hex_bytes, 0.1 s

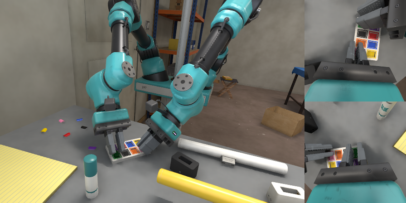R -73 298 394, 32 73 -60, -88 1 -47, 14. L 3 305 419, -64 68 -34, -47 1 88, 8. Camera 332, 3 36 93, 100 -8 0

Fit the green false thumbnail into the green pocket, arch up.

800800800800800800DB9800800800800800800F15
